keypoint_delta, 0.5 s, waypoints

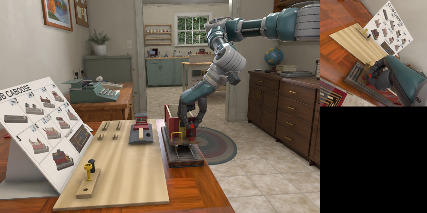R 94 232 733, -3 99 15, -100 -3 -6, 7, tips 15 35 124, 24 58 125, 6 56 126, -10 43 56, -22 42 51. Base. Camera 358, -1 23 97, 100 3 0

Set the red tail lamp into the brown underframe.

R498504498495500503510501504t500514495i498492497m500493497r500500499l500500500 B500500500
